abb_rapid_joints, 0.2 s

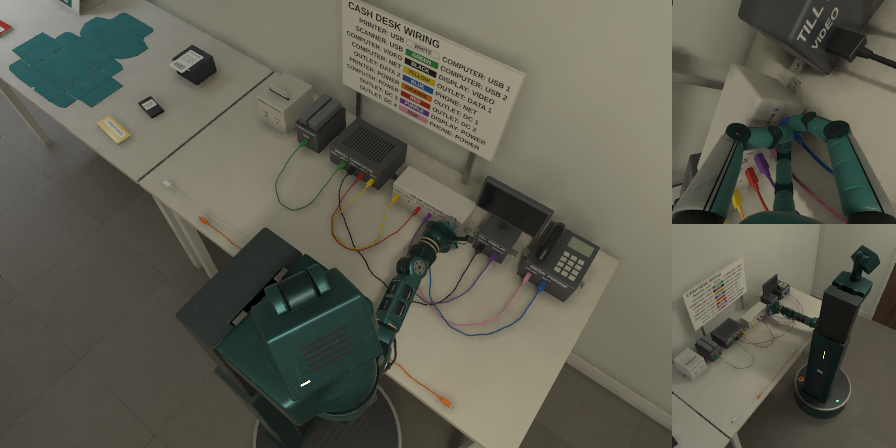R joints -102 21 77 125 14 54, -9 629 53, -1 77 -64, 0 -64 -77, 5, tips 0 3 141, 12 7 151, -12 7 150. Torso joints 595. Base. Camera 221 -150 1292, -35 40 -85, 78 63 -3
MoveAbsJ [-102.0,21.1,77.1,125.4,14.3,53.9], vmax, fine, tool0;
g_MoveTo 4.5;
Set_thumb [0.0,3.3,141.2];
Set_index [12.4,7.2,150.5];
Set_middle [-12.1,7.0,150.5];
Set_torso [594.5];
Set_base [0.0,0.0,0.0];

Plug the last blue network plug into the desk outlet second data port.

MoveAbsJ [-101.7,22.8,74.0,121.2,13.2,58.3], vmax, fine, tool0;
g_MoveTo 33.9;
Set_thumb [0.0,14.7,132.8];
Set_index [-26.6,-15.3,113.0];
Set_middle [26.8,-15.0,113.5];
